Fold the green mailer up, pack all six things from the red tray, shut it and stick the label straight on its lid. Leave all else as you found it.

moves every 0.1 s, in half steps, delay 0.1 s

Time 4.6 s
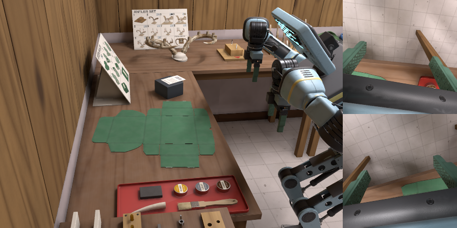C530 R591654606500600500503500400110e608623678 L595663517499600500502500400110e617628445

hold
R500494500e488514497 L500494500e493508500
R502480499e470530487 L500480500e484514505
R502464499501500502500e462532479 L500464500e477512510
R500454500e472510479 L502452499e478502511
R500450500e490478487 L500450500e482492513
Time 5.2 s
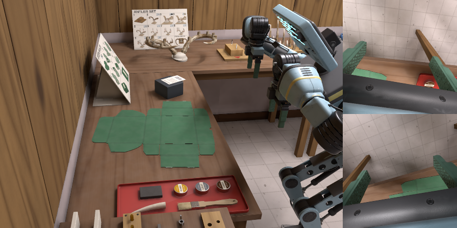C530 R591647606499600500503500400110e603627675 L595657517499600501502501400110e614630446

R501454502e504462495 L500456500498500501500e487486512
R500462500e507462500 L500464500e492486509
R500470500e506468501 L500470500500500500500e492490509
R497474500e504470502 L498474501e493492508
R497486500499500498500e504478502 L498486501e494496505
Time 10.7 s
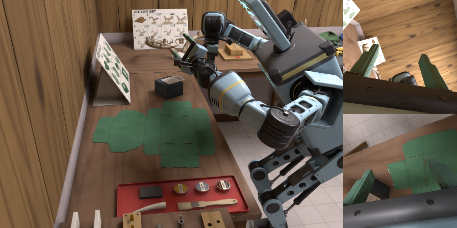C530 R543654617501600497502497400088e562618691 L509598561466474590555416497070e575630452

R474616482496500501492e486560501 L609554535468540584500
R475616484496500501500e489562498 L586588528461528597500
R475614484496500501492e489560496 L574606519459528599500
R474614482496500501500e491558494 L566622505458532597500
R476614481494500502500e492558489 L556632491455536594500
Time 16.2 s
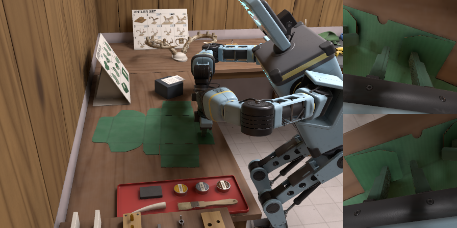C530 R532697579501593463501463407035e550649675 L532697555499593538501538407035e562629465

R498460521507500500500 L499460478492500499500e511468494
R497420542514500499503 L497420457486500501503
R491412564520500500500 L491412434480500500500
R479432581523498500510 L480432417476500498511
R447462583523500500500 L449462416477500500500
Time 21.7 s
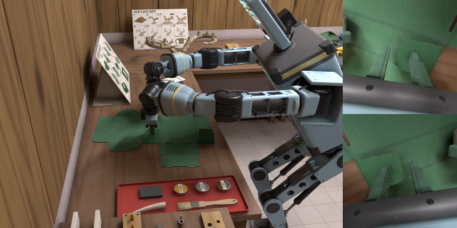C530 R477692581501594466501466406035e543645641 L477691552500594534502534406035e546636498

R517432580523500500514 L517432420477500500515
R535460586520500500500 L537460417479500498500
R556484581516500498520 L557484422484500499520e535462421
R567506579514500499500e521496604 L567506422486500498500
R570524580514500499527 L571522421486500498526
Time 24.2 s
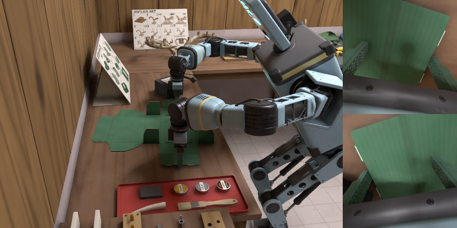C530 R504700623500600496501496400105e555643685 L505699512500600504502504400105e564628463

R500446470493500500500 L498446531506500501500
R499444456490500500500 L498444544510502500500
R501450444487500500500 L499450556513502500500e494478515
R499462436486498501500 L498462564516500501500e487480522
R499480433484498499500e486492471 L498480567516500501500e487494520
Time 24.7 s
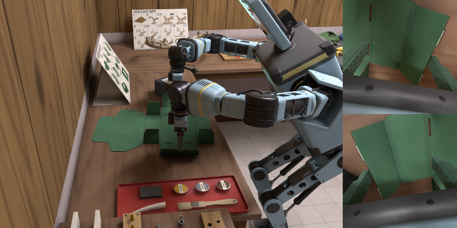C530 R505685614500600491501491400105e552638681 L505685521500600509502509400105e563622465

R498494431483500500500 L498494567517502500500
R499508438483500500500 L499508561519502498500
R499514446484498499500 L495514549516496498496
R504496459502500503500 L482492516499472496500
R512474463522500509497 L468468484482446493495
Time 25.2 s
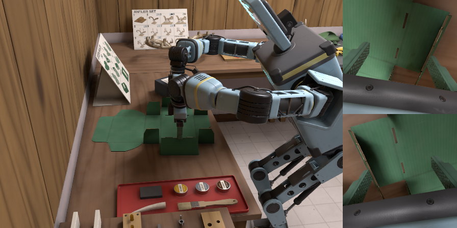C530 R505683599500598482501482402103e549637674 L505682536500598519506519402100e560622470

R523476440525500514500 L457466483480424493500e485464544
R529504418520502517500 L451482492485410494496e478474554
R530538417512502523500 L443494501488404494500e476486561
R529562428505500526500 L439502506491402494500e470496570
R523582450500498523500 L432506513492400496500
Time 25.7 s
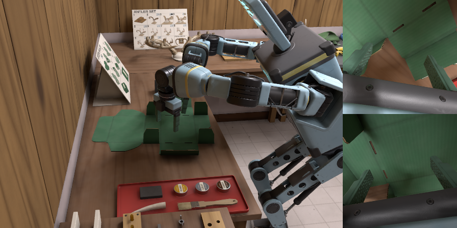C530 R512685581483599500501500400100e544632656 L491677533499600503576502435091e554615483

R516590471498500514500 L430516517496404498497
R508576487498500507500 L442550516498424501500
R504552495 L458580511498446501500
R500526500 L479582506498472501500
L494566502501492502500
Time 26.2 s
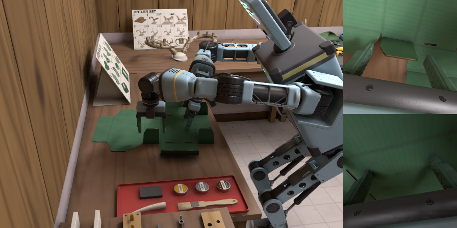C530 R515701575473596499501500400100e543640651 L477688537501600500600499500088e546624503

L499540498
hold
hold
R500526500 L497502500500500500500
L500500500
L510498500
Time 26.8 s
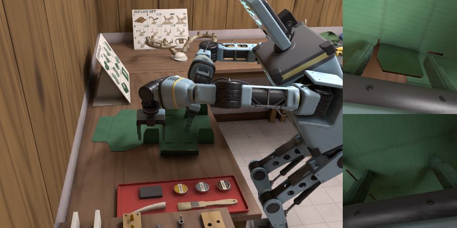C530 R515701575473596499501500400100e543640651 L477695537500600500600500501088e545629503

L519492498
L522482499500498500500
L523472500
L531468502e514464475
L538466501e515460474
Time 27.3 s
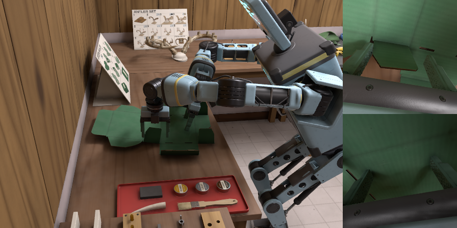C530 R515701575473596499501500400100e543640651 L481692537499600500600501502089e547624498

L548470504499496496500
L552476506499488496500
L557486509500482493500
L560498510500476490500
L560508510500472487500
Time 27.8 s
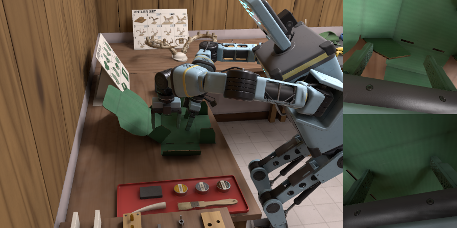C530 R515701575473596499503500400100e543640651 L493682538498600500599502511089e552613490

L556516508499474486500
L548522507499480486500
L538526504501486484500
L526524501e499504498
R498520504502502499478 L517524500
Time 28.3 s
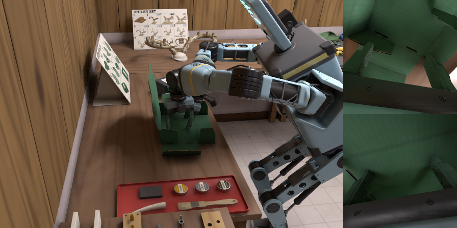C530 R515701575473596499503500400100e543640651 L506682541504600500595496529088e555611486

R503488518501502502500 L509520498
R509450536500502507464
R518418547500500513500 L503516498
R529416548499500516480
R540428550500500520500
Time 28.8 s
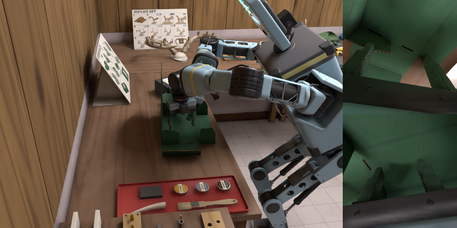C530 R517694580469595499502500400058e545634659 L509684541506600500595494531087e555610485

R550442553502500526500e521456554
R563468553501502532500e520466543
R571494547500502533500
R561504537499500528500
R542502526500500523500
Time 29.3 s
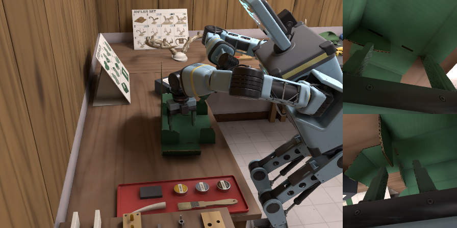C530 R533679595444583499502500400044e549625672 L509684541506600500595494531088e555610485

R521502514
R505502504
hold
hold
hold
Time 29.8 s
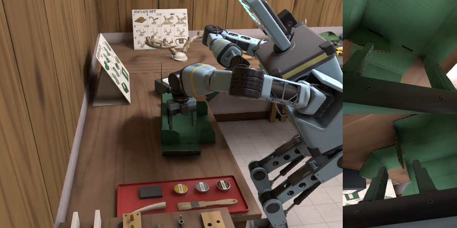C530 R539679599436577498502499400044e550625673 L509684541506600500595494531088e555610485

hold
R499504498
hold
hold
hold
R484528499500498500496
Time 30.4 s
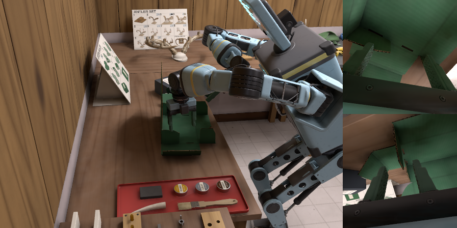C530 R539680599436577499502500400044e550626673 L509684541506600500595494531088e555610485

R473554500500496500500
R473550500500498500496
R480532500
R489516498500498500496
hold
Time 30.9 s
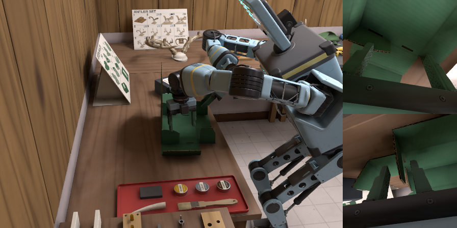C530 R534690599436577498503500400032e549632674 L509684541506600500595494531088e556610485

R497500500500500500496
hold
R499500498500500500496
hold
R500500500500500500496
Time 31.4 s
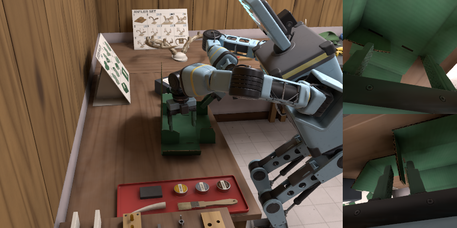C530 R534690599436577497504500400024e549632674 L509684541506600500595494531088e555610485

hold
R497502500500500500496
R497502500
R499502498502500499496
hold
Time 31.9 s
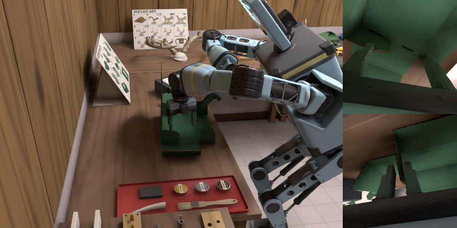C530 R534690599436576497504500400012e549632674 L509684541506600500595494531088e555610485

R497500500500500500497
R498500501
R498500501500500500497
hold
R498502501500500500497
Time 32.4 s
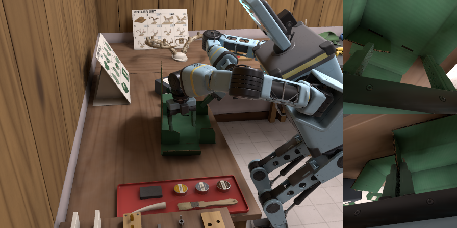C530 R534690599436576497504500400003e549632674 L509684541506600500595494531088e556610485

hold
hold
R498500501502502496505
R491496502503502480500
R481492502504502459500
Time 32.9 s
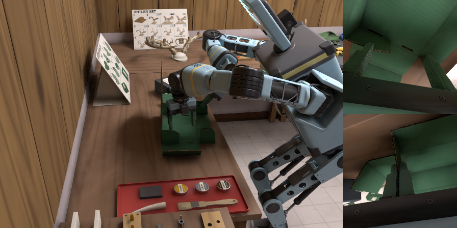C530 R533689599438578497504499400002e550632674 L509684541506600500595494531087e556610485

R470492503505502441500
R461492502504502429500
R460498500503502428505
R460502500501502429500
R459510499501502442500
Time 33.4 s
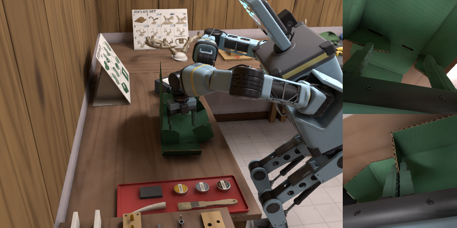C530 R525686599492600500505501400003e550630675 L509684541506600500595495531088e555610485

R454518499501502464500
R453530498501502482500
R452540499
R457548500
R469554498
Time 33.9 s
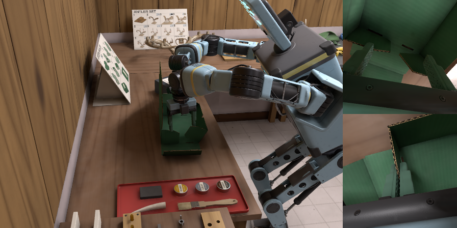C530 R514689598518598500505499400003e546635664 L509684541506600500595495531088e555610485

R480554500
R488552501
R497546500
hold
hold
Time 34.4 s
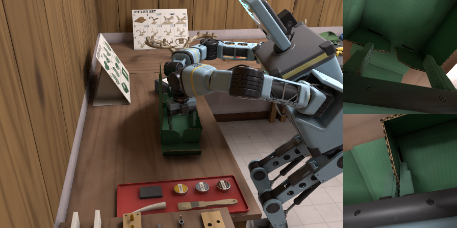C530 R509696598517598500504499400003e545639661 L509684541506600500595494531087e555610485

hold
R504520502503500500490 L502514489503524490496
L500512480505544486494
L501514484506540491500
L501516492503526498500
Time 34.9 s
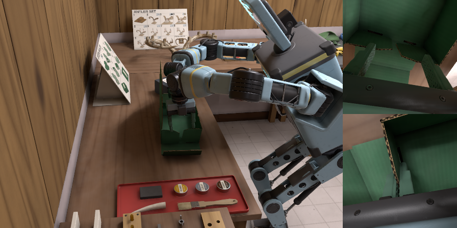C530 R510697598518598500504499400002e545639661 L509684538509600501599491512081e555612484

L502520496500514507500
R503520500501500502518 L502522499499506516500
L502522499498502511500
hold
R498502501501500502500 L506526498
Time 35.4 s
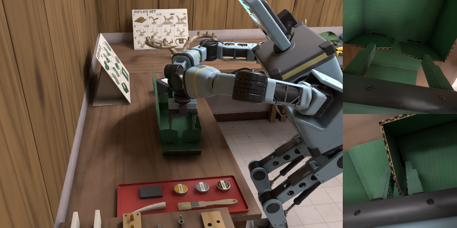C530 R510700598518598500504500400020e545640661 L508683538500600501600500503081e557611480

R497492500501500502500
R490444500500498507500e503462508
R482396506498496514497e506436515 Le498502501
R478400537494496515500
R476434568488498514492
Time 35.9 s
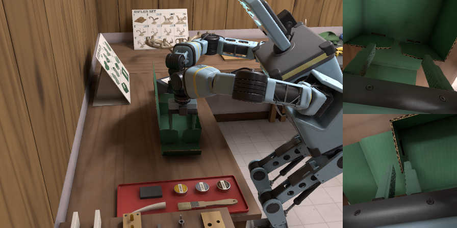C530 R508688599512599500505500400017e546633663 L508683538500600501600500503081e557611481

R478472597482502509500
R479494608479502506492
R480504616478500504500
R480508610478500504500
R489536581485500504500e543524560
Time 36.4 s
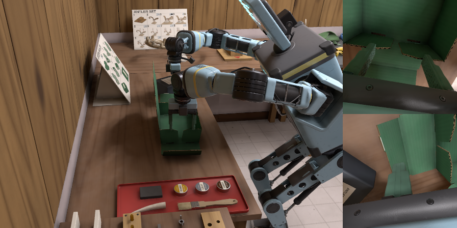C530 R502679628502598481506481402000e556633687 L508683538500600501600500503081e557610481

R495562546491500502500e525526534
R497568512494500499500
R499558486492500499500 L503526498
R501532452489500498500
R503504428484500499510
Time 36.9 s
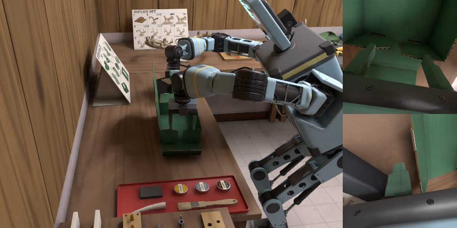C530 R501693634502596471506471404000e563641696 L508683538500600501600500503081e557610481

R503490428479500498508
R502486443474500499524
R500482457472502499500
R501480464473502498539
R499484468476500498500
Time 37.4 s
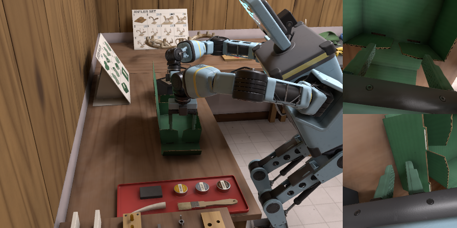C530 R502690618503587451505451413028e561645694 L508683538500600501600500503081e557610481

R499488468480498500522
R501496464489500498500
R503496460500500500493e485490484
R502490453516500501500
R502484446528500501500
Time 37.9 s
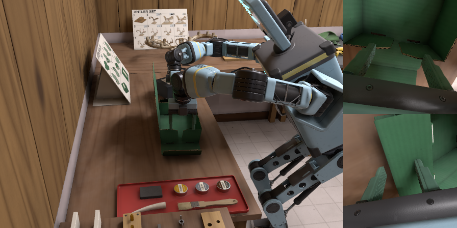C530 R502687610504581442505442419050e560647692 L508683538500600501600500503081e557610481

R499486443535500503500
R499494448534500502500
R499500468523500500500
hold
hold
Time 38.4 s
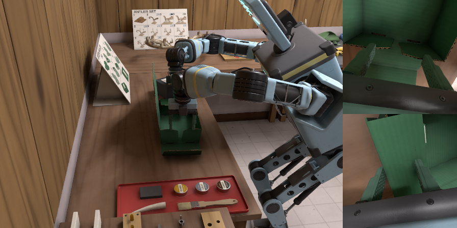C530 R503684597502594466506466406051e550637677 L508683538500600501600500503081e557610481

hold
hold
L499526498498500501486
L495526496
L495526496
hold
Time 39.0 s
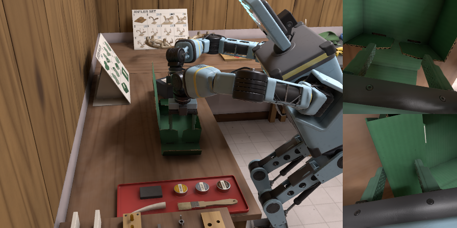C530 R503684598502594466506466406051e550637677 L508683538499600501600501503080e557611481

hold
hold
hold
hold
R498506481516502501500
R497512470530502503500
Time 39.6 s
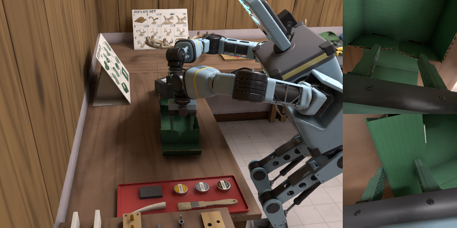C530 R503684598502594466506466406050e550637677 L508684538499600500600501503066e557611481

R494524475528504517500
R488534491520506530491
R482536506516506538500
R477534510516504541482
R477530512517504540500e502488503
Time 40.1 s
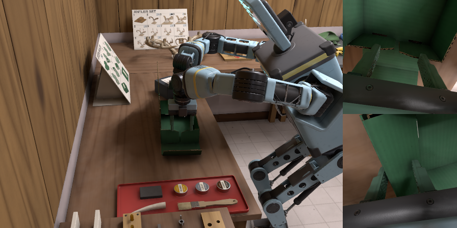C530 R501690594482597487506488401042e548633670 L508684538499600500600501503066e557611481

R476526515516502538490
R478524517510502533473 L499518498
R484524515502502526500
R489522508500502517500
hold
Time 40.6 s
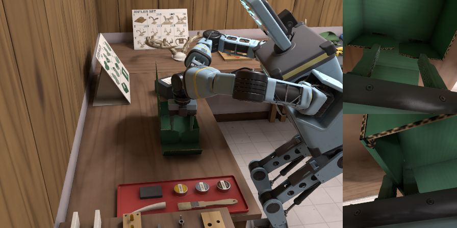C530 R497694597452587495507499400010e548632672 L508684537499600500600501503067e557611481

hold
hold
hold
R491536502503504500507
R490552497
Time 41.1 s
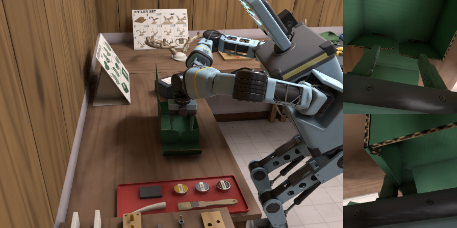C530 R497694597449586495508499400008e549632672 L508684537499600500600501503066e557611481

R490564497503506500507
R496558501500504497507
R497546502
hold
R494536502502502503507
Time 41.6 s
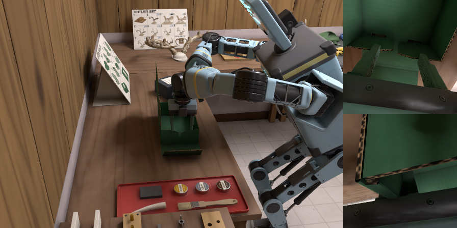C530 R497699597450586496506499400010e548635671 L508684538499600500600501503066e557611481

hold
R496534501 L496512495499504498497
R496528501 L498484481501526502500
R494522502 L499456466504550505484
L497460447508568507500
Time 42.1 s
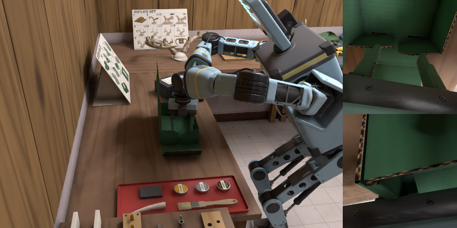C530 R497699597450586496506499400010e548635671 L508681535499600501599501489057e558611479

R494520502 L498486434509578508482e538514434
L496502428510582510500e541524431
L497504430510584510482e542534433
L499504428510584510500e541534441
L499504428510584510482e540530450
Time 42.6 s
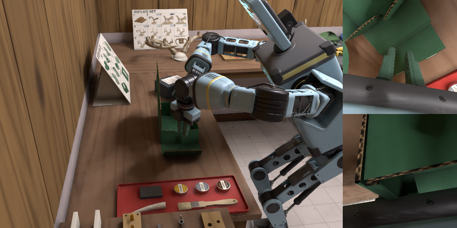C530 R497699597450586496506499400010e548635671 L508678517494599513564513425016e569616461

L499504428510584510500e536530458
L501510432509578508500e527532467
L502536443506550505500e521534474
L500562460507518502500e514532482
L498570487507502500500e506528491
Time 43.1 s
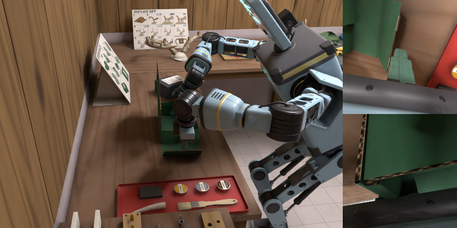C530 R497699597450586496506499400010e548635671 L509681500498597523509523403000e578624451

L497558512508498501500e494524499
L493532548511500502500e486514508
L491506572517500502510e482504513
L491492572521500502508
L493486558526500501518
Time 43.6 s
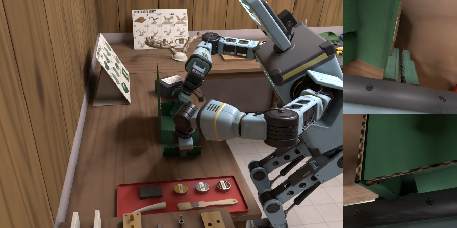C530 R497699597450586496506499400010e548635671 L508692509497594535507535407010e576629451

L494482542528500501500
L494480532527498502536
L496484531524498502500
L497490532520500503520
L495494534513500500500
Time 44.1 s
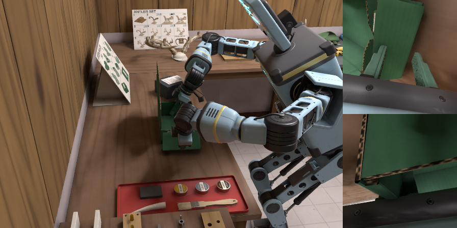C530 R497699597450586496506499400010e548635671 L508687519495584554507555416045e576633450

L493498538502500499493
L493492548484502499500
L493484553470502497500e455452549
L494486555465500497500
L493492550466500498500
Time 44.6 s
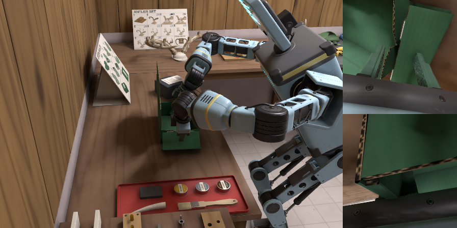C530 R497699597450586496506499400010e548635671 L506684532496589546507546412051e570629457

L494498529479500498500
L496502508
hold
L497502500500500500500
hold
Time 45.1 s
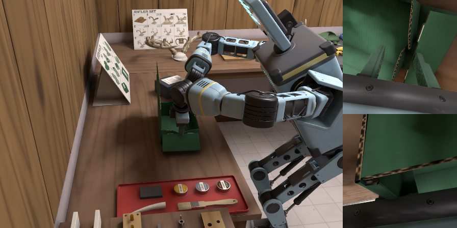C530 R497699597450586496506499400010e548635671 L506683537497594534507534406050e563623465

L498500504
L504492512497500500500
L510486520492500499500
L516500515486502498500
L520520503483500498500
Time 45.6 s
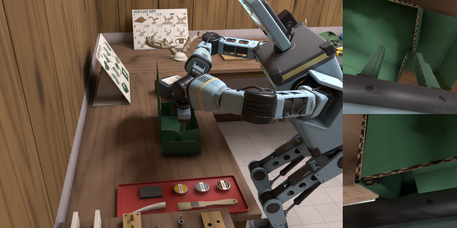C530 R497699597450586496506499400010e548635671 L508681540497595530507530405050e562621467

L516532501480500497500
L508536504479500498500
L501528514482500499500
L498514521486500498500e480486540
L496506521490500497500
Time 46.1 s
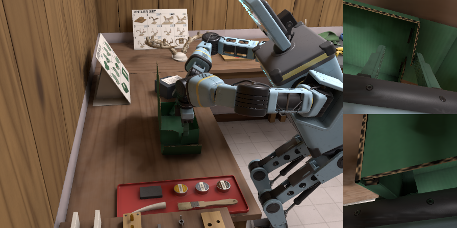C530 R497699597450586496506499400010e548635671 L511688542499599513508513401050e558618474

L495502516494500499500
L496496508
L498482497500500500486
L495454466503500500500
L489434433507500500475
